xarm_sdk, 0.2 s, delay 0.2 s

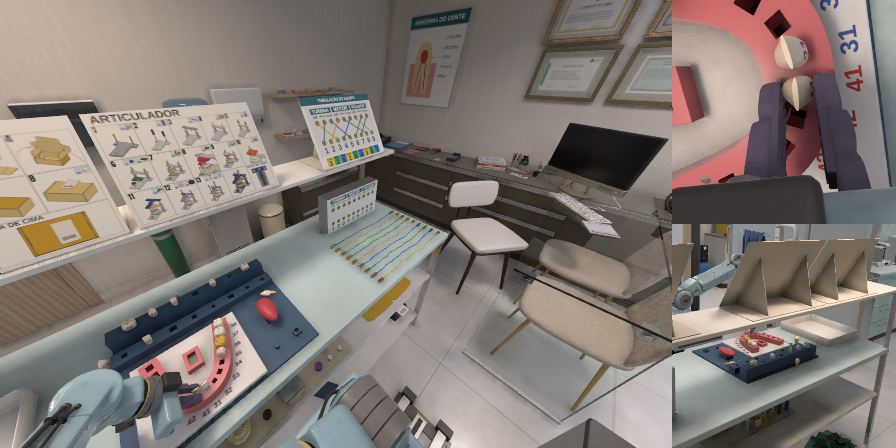R 401 221 68, -1 -59 -81, -100 4 -1, 16. Base. Camera 5 124 696, 61 -57 -56, -68 -73 0
arm.set_servo_cartesian([401.1, 221.3, 67.8, -179.3, -35.9, -92.4])
arm.set_gripper_position(190)
base.move(0.0, 0.0, 0.0)

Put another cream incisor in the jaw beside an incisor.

arm.set_servo_cartesian([401.0, 221.2, 67.5, -179.3, -35.7, -92.4])
arm.set_gripper_position(310)
base.move(0.0, 0.1, 0.0)
